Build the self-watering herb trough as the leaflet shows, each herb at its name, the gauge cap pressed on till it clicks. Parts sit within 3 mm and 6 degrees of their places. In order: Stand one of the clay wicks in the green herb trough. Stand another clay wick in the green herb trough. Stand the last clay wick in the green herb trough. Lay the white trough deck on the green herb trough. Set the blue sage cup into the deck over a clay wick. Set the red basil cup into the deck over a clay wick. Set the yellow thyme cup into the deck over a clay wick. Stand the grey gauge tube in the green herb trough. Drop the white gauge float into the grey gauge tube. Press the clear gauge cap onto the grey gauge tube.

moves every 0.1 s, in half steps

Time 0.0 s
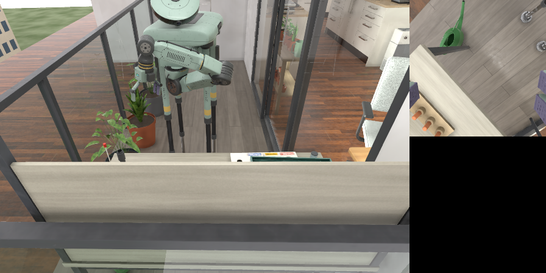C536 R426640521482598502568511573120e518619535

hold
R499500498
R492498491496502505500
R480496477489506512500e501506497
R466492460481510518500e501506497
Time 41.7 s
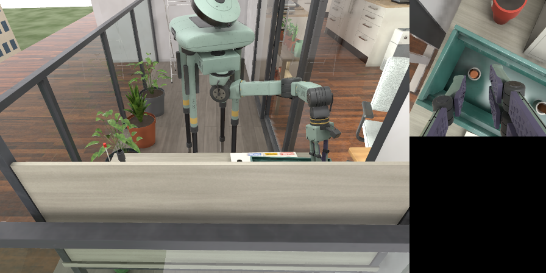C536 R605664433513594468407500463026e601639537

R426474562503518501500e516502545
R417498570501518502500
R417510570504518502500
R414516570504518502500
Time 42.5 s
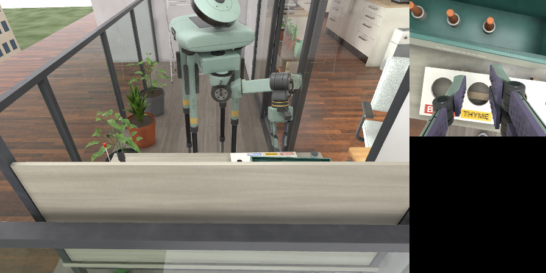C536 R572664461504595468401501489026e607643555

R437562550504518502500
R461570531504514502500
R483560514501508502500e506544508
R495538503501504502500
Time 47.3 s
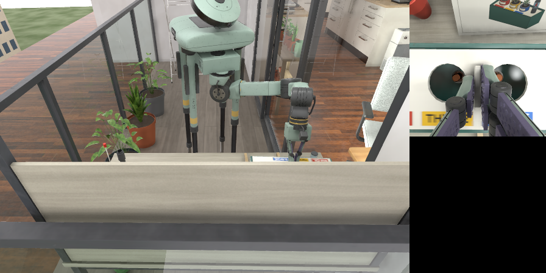C536 R581666432498595469400500506006e600639534

R500514500
R500514500
hold
hold
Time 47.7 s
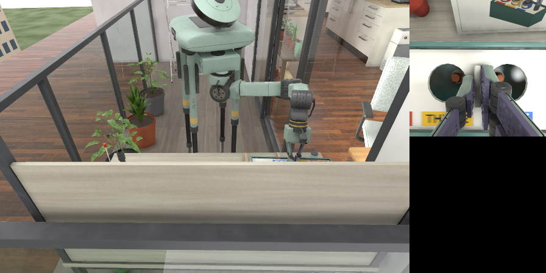C536 R581669432498595469400500507006e600641534

R500502500
hold
R500502500500500500513
hold
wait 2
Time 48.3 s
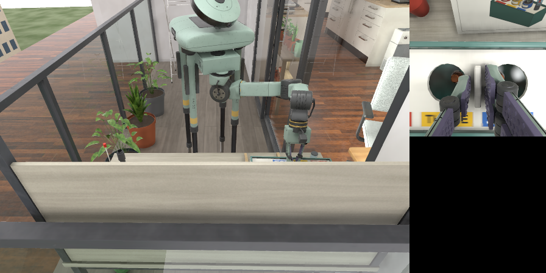C536 R581669432498595469400500507019e600641534

hold
hold
R498476501500500500540
R497452502500498500540
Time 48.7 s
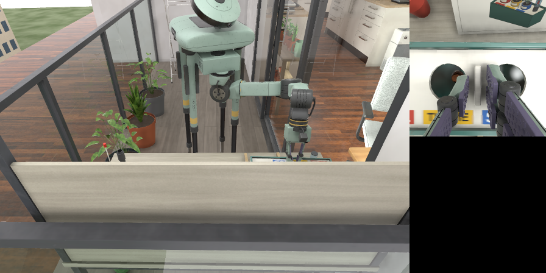C536 R581666432498595469400500506019e600640534

R488440511500496500540
R476448521502494499540
R460466537502494499540e502484513
R449480546502494499540
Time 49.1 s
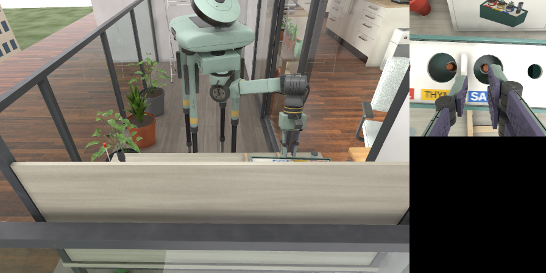C536 R575657438500595470400500502026e599634535

R453490544500494500540
R461494536501496502540
R477496520501498502534
hold
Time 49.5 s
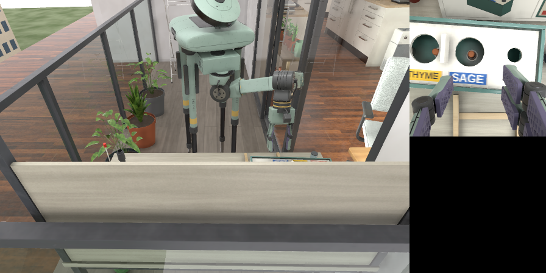C536 R568655444500595469400500500060e600633539

hold
hold
R500502500
B503496502
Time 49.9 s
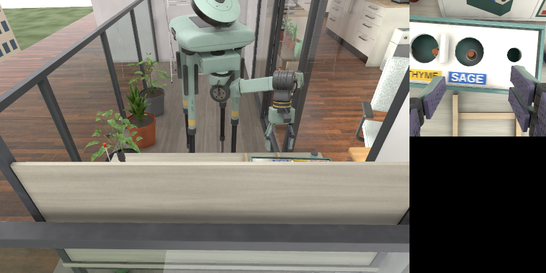C536 R568655444500595470400500500072e600633539

B509489505
B517481509
B523474512
B528468515
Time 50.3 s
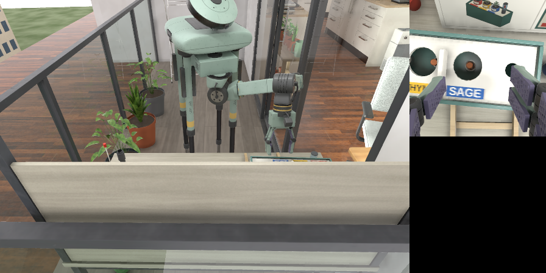C536 R567655438501595470400500498072e597633534

B532465517
B535461519
B537460520
B537460520
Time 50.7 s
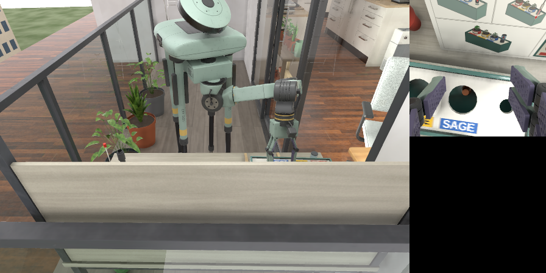C536 R566656422503595470400500491072e591633521

B534463519
B531465518
B527470515
B521476511
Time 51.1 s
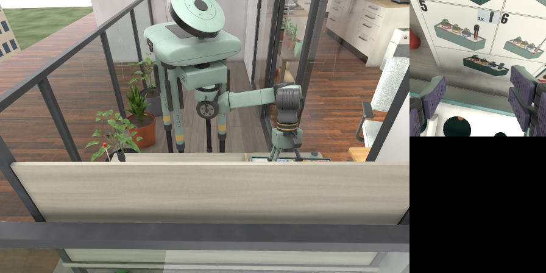C536 R566655410504595470401500487072e586633508

B514484508
B508491505
hold
hold
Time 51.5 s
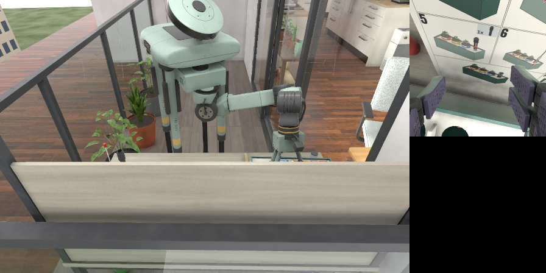C536 R566656406504595470401500485072e584633504

hold
hold
hold
R477498516500498500500
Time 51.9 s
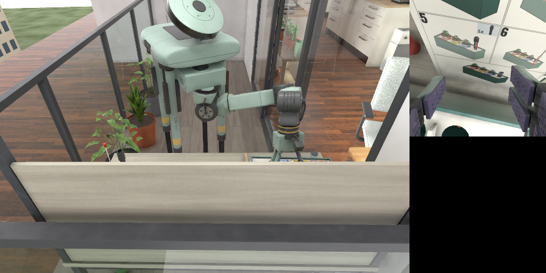C536 R566655406504595470401500485072e584633505

R450496534500494500500
R427494549500492500500
R416496554501492502500
R411498558503490501500
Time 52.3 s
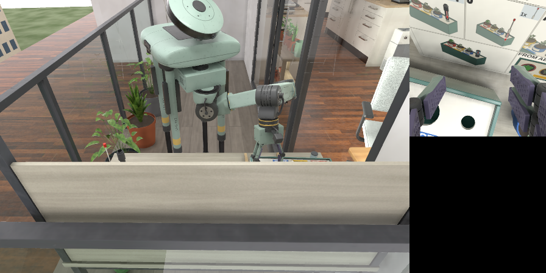C536 R550655416506595470402500480072e584631509

R409496559503490501500
R408496560501490502500
R408498560501490502500
R415508557503490501500
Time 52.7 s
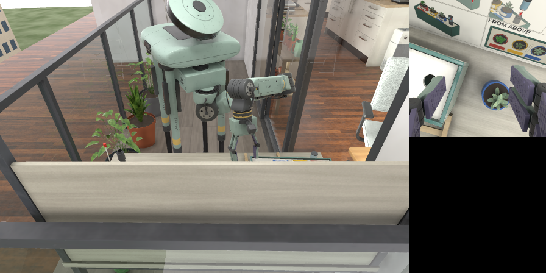C536 R531654429509595471404501472072e583625511

R424520549503492501500e493484493
R448536533501494502500
R473544518502496503500
R490532507
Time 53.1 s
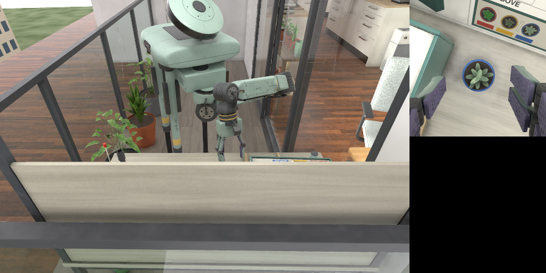C536 R522661435510596473405500468072e582623510

R497512502501500502500
hold
hold
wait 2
R502500499
